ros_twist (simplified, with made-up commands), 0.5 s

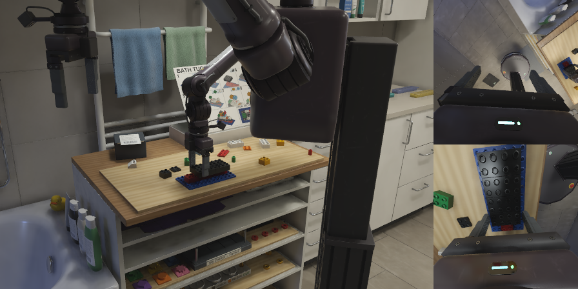R 350 -296 57, 0 0 -100, -72 69 0, 72. L 470 209 424, 0 0 -100, 0 -100 0, 110. Base. Camera 29 937 618, 19 -92 -35, -98 -21 1

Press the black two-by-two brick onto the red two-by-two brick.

right_twist: {linear: {x: 0.006, y: -0.002, z: 0.033}, angular: {x: 0.00, y: 0.00, z: 0.00}}
right_gripper: {position: 0.072}
left_twist: {linear: {x: 0.000, y: -0.001, z: 0.000}, angular: {x: 0.00, y: 0.00, z: 0.00}}
left_gripper: {position: 0.110}
cmd_vel: {linear: {x: 0.000, y: 0.000}, angular: {z: 0.000}}
